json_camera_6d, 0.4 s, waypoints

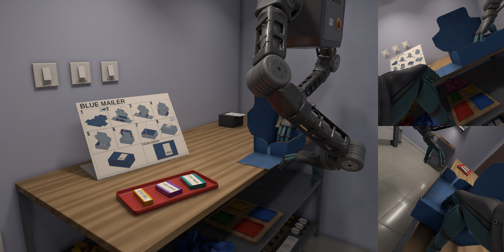R 484 73 1389, 3 97 25, -64 21 -73, 96, tips 15 -13 123, 21 106 124, 4 106 125, -13 107 121. L 401 175 1052, -16 76 64, 68 55 -48, 96, tips 15 12 123, 21 -104 125, 4 -106 125, -13 -107 122. Base. Camera 1194, -2 -97 -23
{"right": {"position": [0.484, 0.073, 1.389], "rotation": [0.764, 0.139, -0.630, -0.644, 0.215, -0.734], "gripper": 0.096, "thumb": [0.015, -0.013, 0.123], "index": [0.021, 0.106, 0.124], "middle": [0.004, 0.106, 0.125], "ring": [-0.013, 0.107, 0.121]}, "left": {"position": [0.401, 0.175, 1.052], "rotation": [0.712, -0.361, 0.603, 0.685, 0.547, -0.482], "gripper": 0.096, "thumb": [0.015, 0.012, 0.123], "index": [0.021, -0.104, 0.125], "middle": [0.004, -0.106, 0.125], "ring": [-0.013, -0.107, 0.122]}, "base": [0.000, 0.000, 0.000]}

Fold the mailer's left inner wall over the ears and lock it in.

{"right": {"position": [0.486, 0.082, 1.392], "rotation": [0.765, 0.133, -0.630, -0.641, 0.258, -0.723], "gripper": 0.096, "thumb": [0.015, -0.012, 0.124], "index": [0.021, 0.107, 0.123], "middle": [0.003, 0.112, 0.126], "ring": [-0.012, 0.106, 0.121]}, "left": {"position": [0.407, 0.205, 1.060], "rotation": [0.680, -0.393, 0.619, 0.713, 0.550, -0.435], "gripper": 0.096, "thumb": [0.015, 0.012, 0.123], "index": [0.021, -0.105, 0.124], "middle": [0.004, -0.106, 0.125], "ring": [-0.012, -0.106, 0.122]}, "base": [0.000, 0.000, 0.000]}
